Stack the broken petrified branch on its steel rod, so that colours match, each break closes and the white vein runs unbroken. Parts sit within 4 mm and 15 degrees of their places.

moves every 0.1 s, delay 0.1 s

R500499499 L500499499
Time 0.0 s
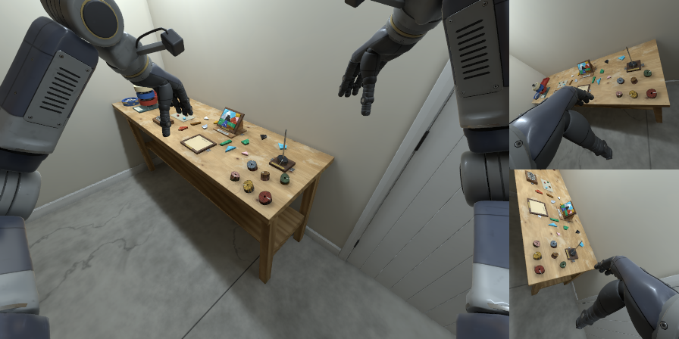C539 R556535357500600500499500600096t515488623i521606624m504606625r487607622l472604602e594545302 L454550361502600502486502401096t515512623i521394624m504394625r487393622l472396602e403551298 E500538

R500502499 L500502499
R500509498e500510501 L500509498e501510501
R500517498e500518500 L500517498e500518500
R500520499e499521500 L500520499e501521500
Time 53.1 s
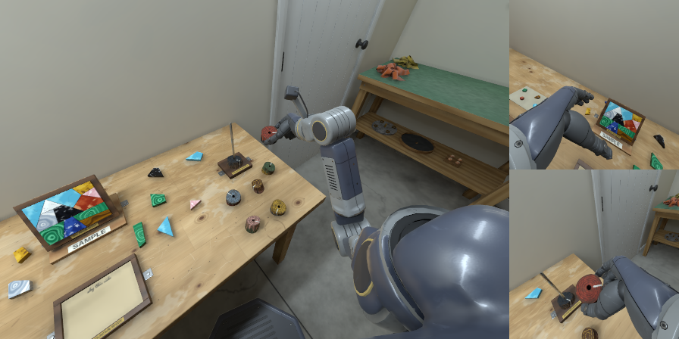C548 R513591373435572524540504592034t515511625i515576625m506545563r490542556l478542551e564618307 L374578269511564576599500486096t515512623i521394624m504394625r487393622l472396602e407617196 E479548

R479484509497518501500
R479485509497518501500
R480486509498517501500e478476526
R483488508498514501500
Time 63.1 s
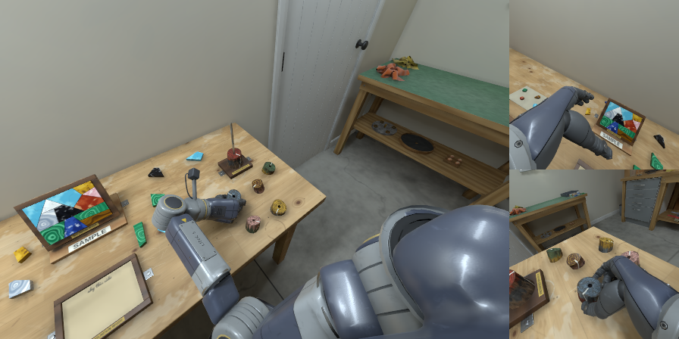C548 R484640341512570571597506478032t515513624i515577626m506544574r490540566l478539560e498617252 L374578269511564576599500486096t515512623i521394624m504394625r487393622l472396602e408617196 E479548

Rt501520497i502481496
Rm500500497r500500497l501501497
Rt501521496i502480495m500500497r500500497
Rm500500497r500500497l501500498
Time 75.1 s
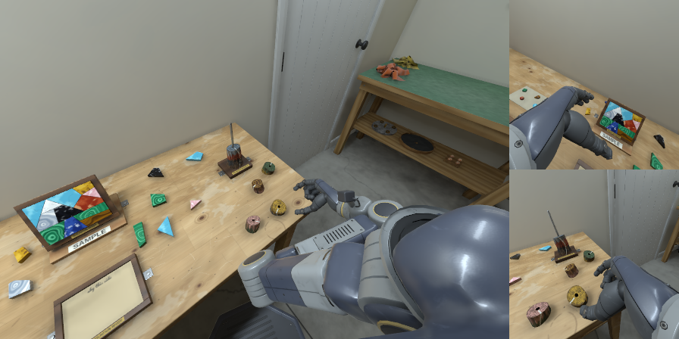C548 R536625332429569510506492599045t515506624i515587625m506543574r490540566l479539559e507622277 L374578269511564576599500486096t515512623i521394624m504394625r487393622l472396602e407617196 E479548

R491511501e492498482
R487516501e485493483
R486519501e481488487
R487518501499500500500
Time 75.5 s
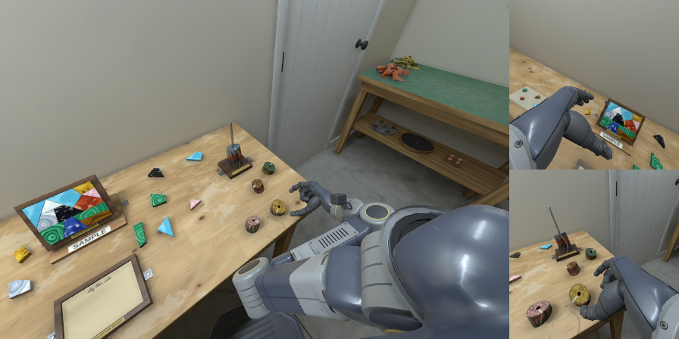C548 R531630332428569510506492599045t515506624i515587625m506544574r490540566l479539559e501619271 L374578269511564576599500486096t515512623i521394624m504394625r487393622l472396602e407617196 E479548

R488515501
R490513501
R491512501t500504500i500496500
R492510501t500506500i500493500
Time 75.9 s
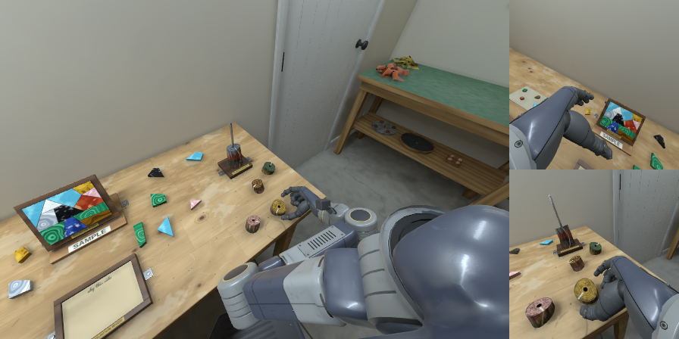C548 R526637333428569509506493600044t515506624i515587625m506543574r490540566l479539559e496615268 L374578269511564576599500486096t515512623i521394624m504394625r487393622l472396602e407617196 E479548

R494508500t500503500i500497500
R497504500
R500501500
hold
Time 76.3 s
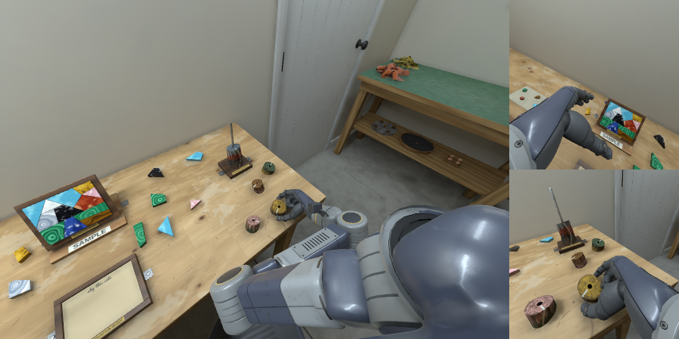C548 R523640333429569509506493600038t515510624i515583625m506543574r490540566l479539559e494614266 L374578269511564576599500486096t515512623i521394624m504394625r487393622l472396602e407617196 E479548

Rt500503500i500495500
Rt500504500i500494500
hold
Rt500504500i500495500
Rt500504500i500495500
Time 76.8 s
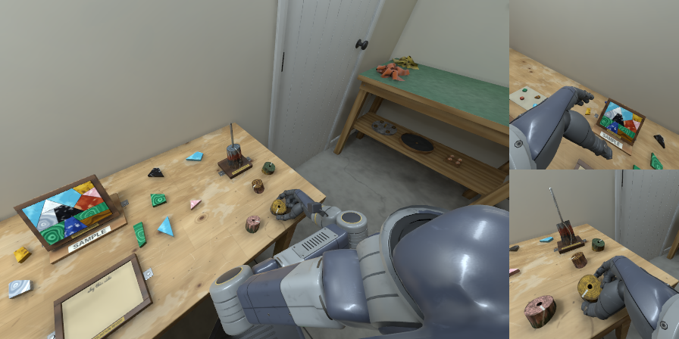C548 R523640333429569509506493600031t515514624i515577625m506543574r490540566l479539559e494614266 L374578269511564576599500486096t515512623i521394624m504394625r487393622l472396602e407617196 E479548

Rt500504500i500499500
Rt500502500i500497500
Rt501510499i501490499m500500498r500501498l500500499
Rt501517497i502482496m500500497r500500497l500500497
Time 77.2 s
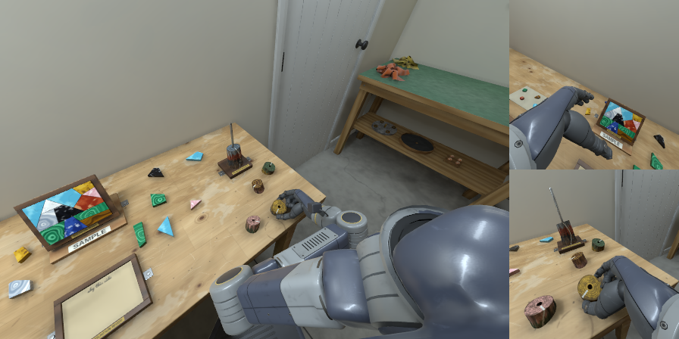C548 R523640333429569509506493600029t515516624i515575625m506544574r490540565l479539559e494614266 L374578269511564576599500486096t515512623i521394624m504394625r487393622l472396602e407617196 E479548

Rt501520497i502481496m500500497
Rt501521496i502480495m500500497r500500497l501501497
Rt502521496m500500497r500500497
Rm500500497l501501498
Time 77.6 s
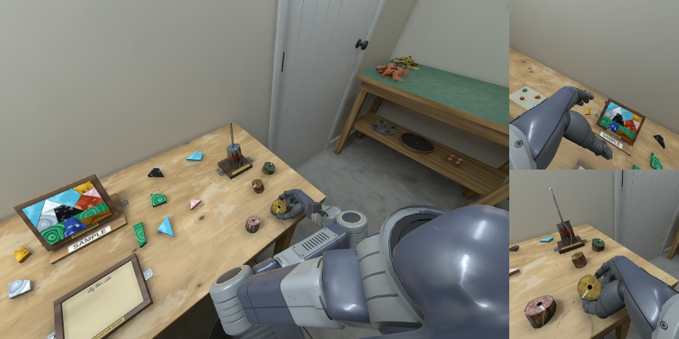C548 R523640333429569509506493600027t515517624i515574625m506544569r491540561l479540555e494614266 L374578269511564576599500486096t515512623i521394624m504394625r487393622l472396602e407617196 E479548

Rm500500497r499500497l500500498
hold
Rm500500497r500501497l500500498
hold
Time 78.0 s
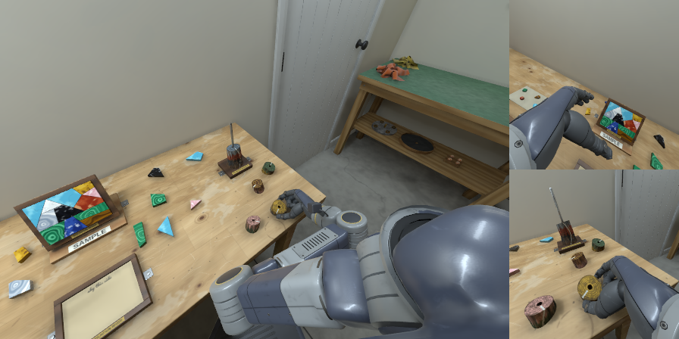C548 R523640333429569509506493600027t515517624i515574625m506544566r490540558l479540553e494614266 L374578269511564576599500486096t515512623i521394624m504394625r487393622l472396602e407617196 E479548

hold
R502500500m500501498r499501499l500501499
hold
hold
R501500500r500502499l500501499
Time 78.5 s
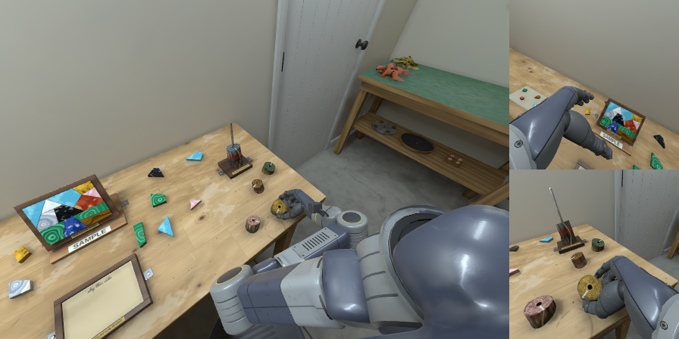C548 R523640333429569509506493600027t515517624i515574625m506545563r490542556l478541551e494614267 L374578269511564576599500486096t515512623i521394624m504394625r487393622l472396602e407617196 E479548

hold
R501495500
R501487500501500500500
R500477502
R498470503500499501500
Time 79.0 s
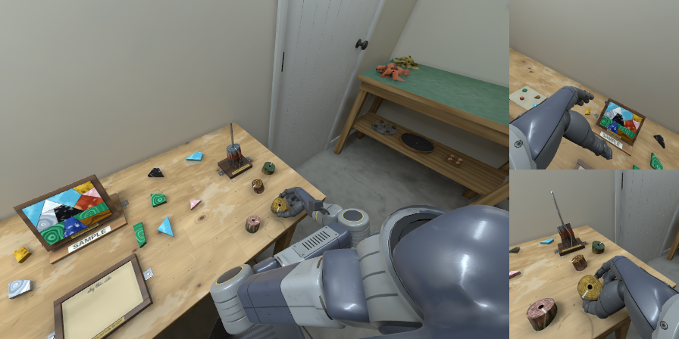C548 R523634334429570510506492599027t515517624i514574625m506545563r490543556l478542551e494614267 L374578269511564576599500486096t515512623i521394624m504394625r487393622l472396602e407617196 E479548

R495465507499497501500
R491462514499495500500
R487460519498493500500e513506529
R484459523498491500500e508497542
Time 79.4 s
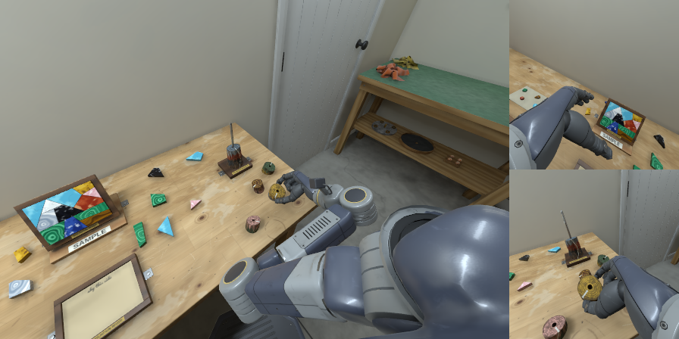C548 R519619339428570503499495600027t515517624i514574625m506545563r490543556l478542551e500617275 L374578269511564576599500486096t515512623i521394624m504394625r487393622l472396602e407617196 E479548

R484462523498492499500e508494541
R487467520499493499500e524507529
R488470517500494500500e541520520
R488473516499493500500e548520521
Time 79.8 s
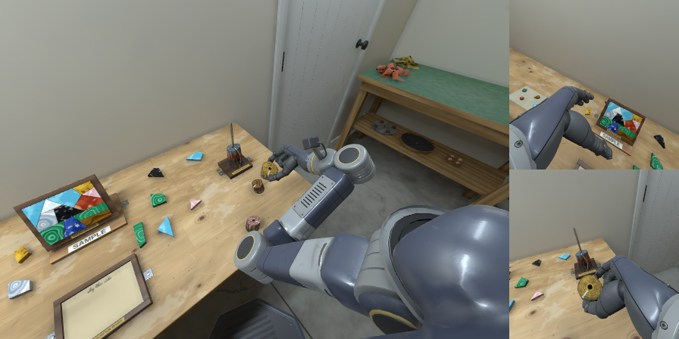C548 R513604348430571494488497599027t515517624i514574625m506545563r490543556l478542551e510620289 L374578269511564576599500486096t515512623i521394624m504394625r487393622l472396602e408617196 E479548

R486474517499493500500e543509526
R485474518499493500500e536499529
R483472521498492499500e528490534
R480469526498490499500e520479540
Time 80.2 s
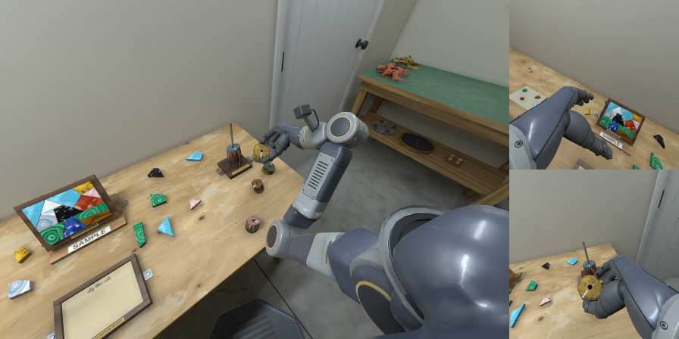C548 R506593356433572483477501597027t515517624i514574625m506545563r490543556l478542551e526620302 L374578269511564576599500486096t515512623i521394624m504394625r487393622l472396602e407617196 E479548

R476469531498488499500e513471541
R473472535498487498500e513467539
R472479537498487497500e508465534
R471488537498487497500
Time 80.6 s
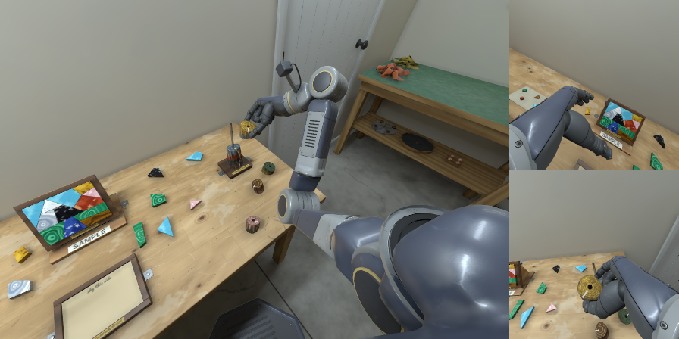C548 R495582370440573468459507591027t515517624i514574625m506545563r490543556l478542551e531606319 L374578269511564576599500486096t515512623i521394624m504394625r487393622l472396602e407617196 E479548

R472494535498487498500
R476497530499489499500
R481498523500492499500
R486498515500494499500
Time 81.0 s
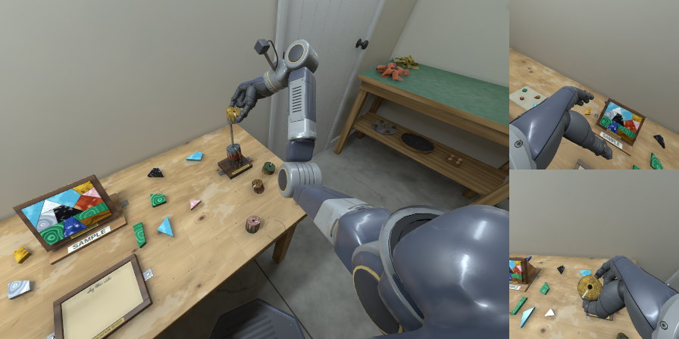C548 R485581383449574456445512583027t515517624i514574625m506545563r490543556l478542551e530592327 L374578268511564576599500486096t515512623i521394624m504394625r487393622l472396602e408617196 E479548

R492498509501496499500
R497499503
hold
hold
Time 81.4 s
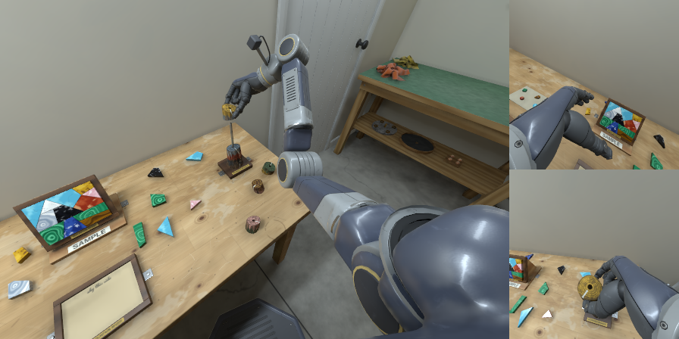C548 R482581386452575454442512581027t515517624i514574625m506545563r490543556l478542551e530588329 L374578268511564576599500486096t515512623i521394624m504394625r487393622l472396602e408617196 E479548

hold
R500499499
hold
R500498498
R500498498t501521496
hold
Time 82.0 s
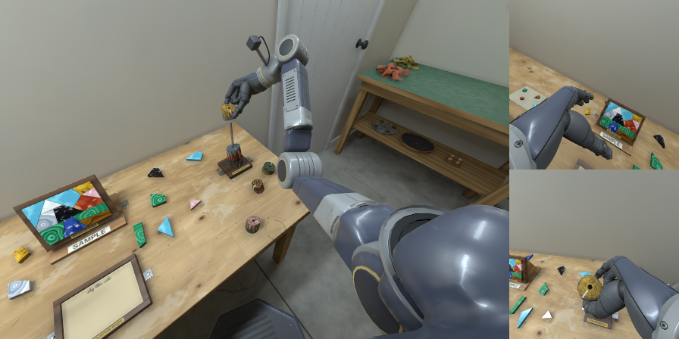C548 R482580386451575455442511581027t515517624i514574625m506545563r490543556l478542551e529588329 L374578268511564576599500486096t515512623i521394624m504394625r487393622l472396602e407617196 E479548

hold
R501505499
R501511499499501499500
R501512499
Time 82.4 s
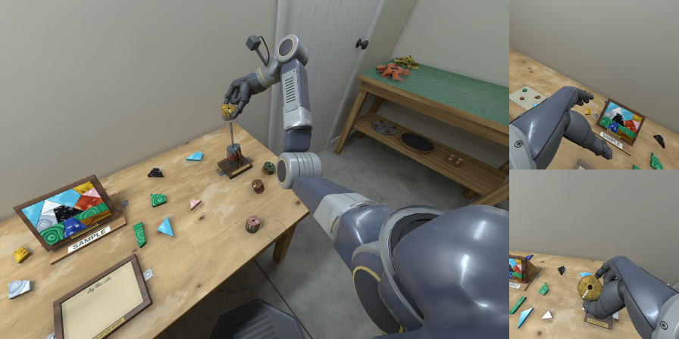C548 R482582386451575455442512581027t514517624i514574625m506545563r490543556l478542551e529590328 L374578268511564576599500486096t515512623i521394624m504394625r487393622l472396602e407617196 E479548

R500510499
R501509499
R501508499
R501508499
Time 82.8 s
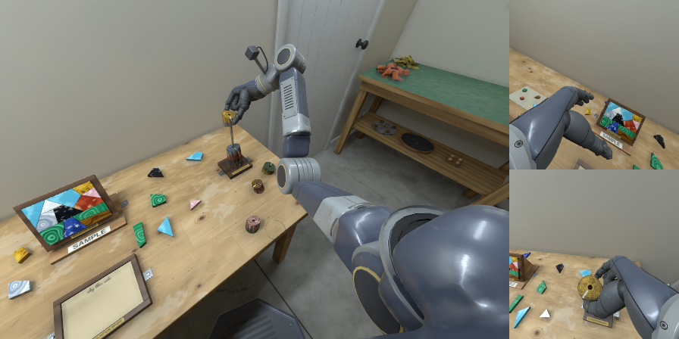C548 R482587385452575454443513581027t514517624i514574625m506545563r490543556l478542551e530593327 L374578268511564576599500486096t515512623i521394624m504394625r487393622l472396602e408617196 E479548

R501511499
R501517499
R501523499
R501528499
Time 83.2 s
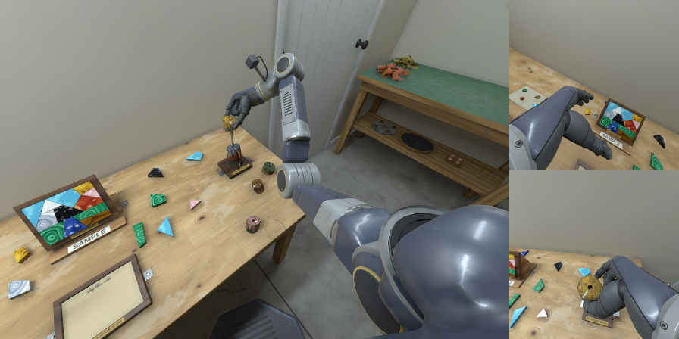C548 R482594385452575454443513581027t514517624i514574625m506545563r490543556l478542551e530597325 L374578268511564576599500486096t515512623i521394624m504394625r487393622l472396602e407617196 E479548

R501530499
R501529499
R501525499
R501519499
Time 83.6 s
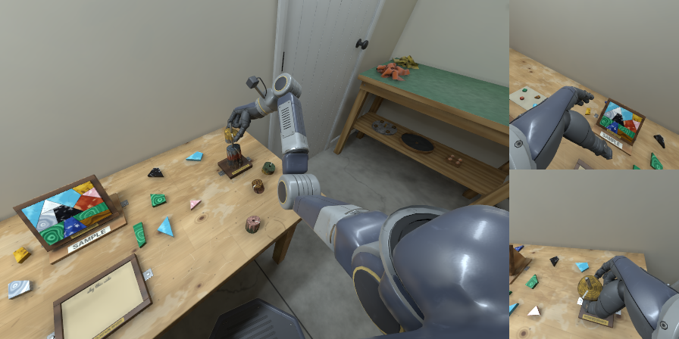C548 R482606385452575454443513581027t514517624i514574625m506545563r490543556l478542551e531603321 L374578268511564576599500486096t515512623i521394624m504394625r487393622l472396602e407617196 E479548

R501513499
R501509499
R501507499
R501504499
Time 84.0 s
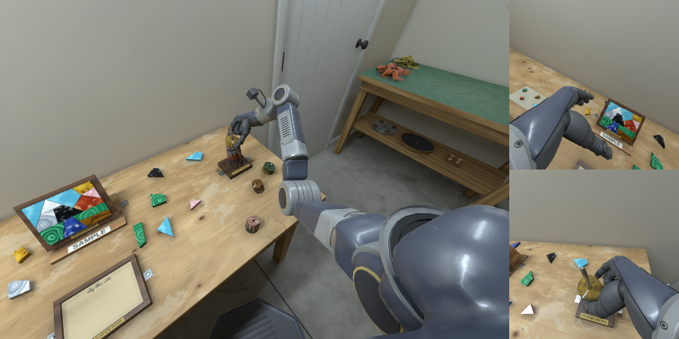C548 R482612385452575454443513581027t514517624i514574625m506545563r490543556l478542551e531606319 L374578268511564576599500486096t515512623i521394624m504394625r487393622l472396602e407617196 E479548

hold
hold
hold
hold
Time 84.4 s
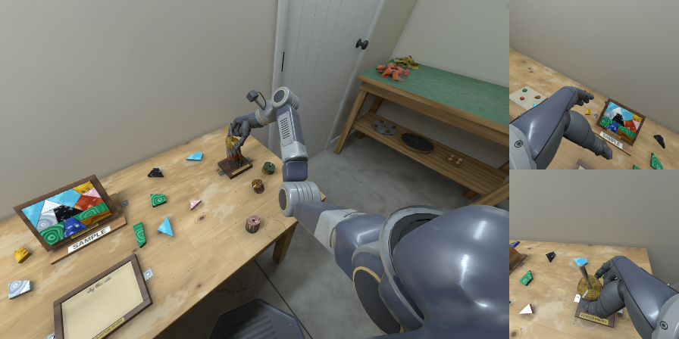C548 R482613385452575454443513581027t514517624i514574625m506545563r490543556l478542551e531606319 L374578268511564576599500486096t515512623i521394624m504394625r487393622l472396602e408617196 E479548

Rt501517497i502484497
Rt501506499i501494499
Rt500499500i500501500
Rt500498500i500502500
Rt500497500i500503500
Rt500496500i500503500
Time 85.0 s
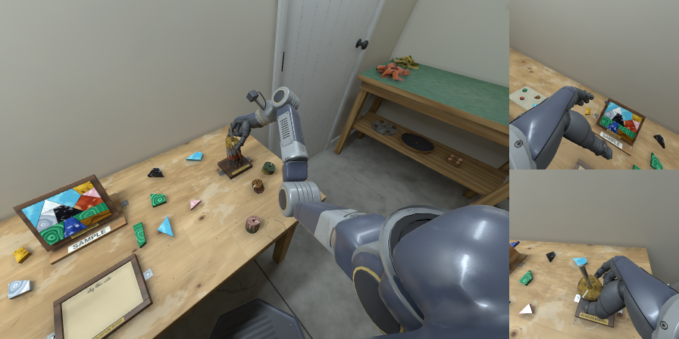C548 R482613385452575454443513581031t514514624i514577625m506545563r490543556l478542551e531606319 L374578268511564576599500486096t515512623i521394624m504394625r487393622l472396602e407617196 E479548

Rt500496500i500506500m500499505r500499502l500499501
Rm500500506r500498506l501498505
Rm500500506r500499504l500498504
Rt501500500m500500506r500497504l500500504
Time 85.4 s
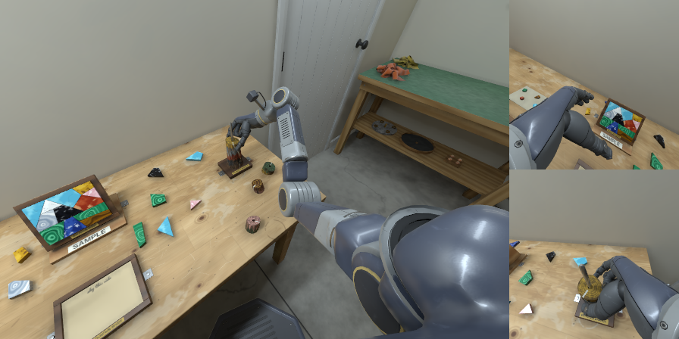C548 R482613385452575454443513581038t514511624i514582625m506544569r490541560l478540555e531606319 L374578268511564576599500486096t515512623i521394624m504394625r487393622l472396602e407617196 E479548

Rm500499505r500498504l500499504
Rl501499504
hold
Rr500501502
hold
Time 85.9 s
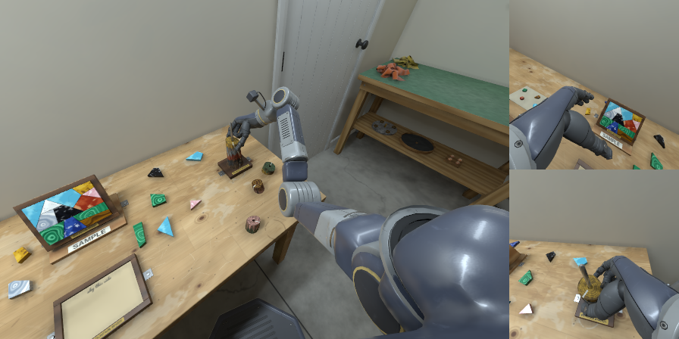C548 R482613385452575454443513581037t515511624i514583625m506543574r490540565l479539559e531606319 L374578268511564576599500486096t515512623i521394624m504394625r487393622l472396602e407617196 E479548

hold
hold
hold
R502500500
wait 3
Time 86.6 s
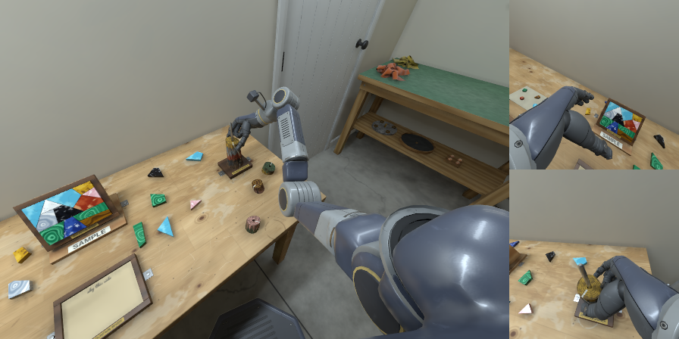C548 R482613386452575454443513581037t515511624i514583625m506543574r490540566l479539559e531606319 L374578268511564576599500486096t515512623i521394624m504394625r487393622l472396602e407617196 E479548

R509496506t500495500i501505500
R518493513t500496500i501504500
R527494517501499501500
R535498515502498502500
R542506506504496504500
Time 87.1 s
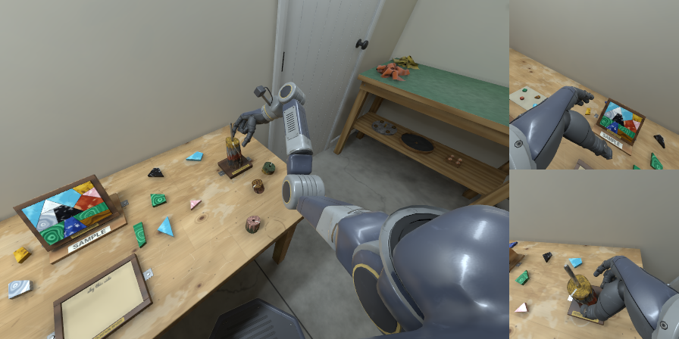C548 R490611392452575455442511581043t515507624i515587625m506543574r490540566l479539559e536600324 L374578268511564576599500486096t515512623i521394624m504394625r487393622l472396602e408617196 E479548

R547514496506493505500
R549519491507492505500
R548520490506493506500
R544519491505493506500
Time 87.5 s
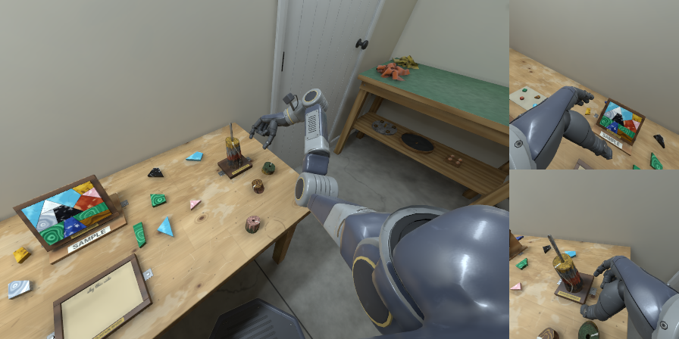C548 R510618390450575456434500575043t515507624i515587625m506543574r490540566l479539559e546605322 L374578268511564576599500486096t515512623i521394624m504394625r487393622l472396602e407617196 E479548

R538516492505494505500
R529512494503495503500
R519507495502497502500
R509502497501498501500
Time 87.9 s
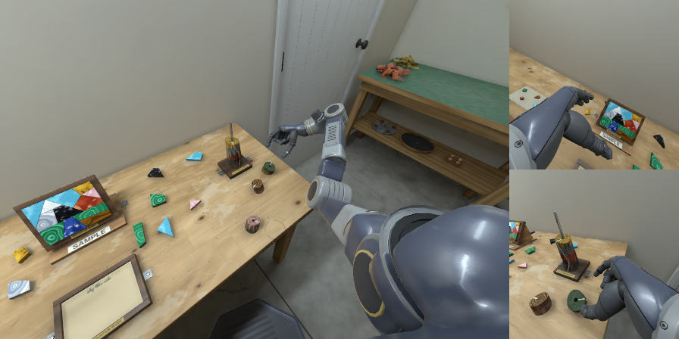C548 R525624388449574456429491569043t515507624i515587625m506543574r490540566l479539559e552605322 L374578268511564576599500486096t515512623i521394624m504394625r487393622l472396602e407617196 E479548

R503501498
R500500499500500500500
hold
R500499499
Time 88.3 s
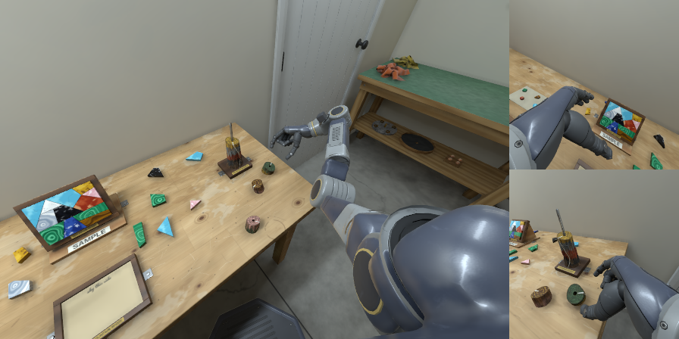C548 R526625387449574456428490569043t515507624i515587625m506543574r490540566l479539559e553605322 L374578268511564576599500486096t515512623i521394624m504394625r487393622l472396602e407617196 E479548

R500500499
R496504496
R492510493
R489515490
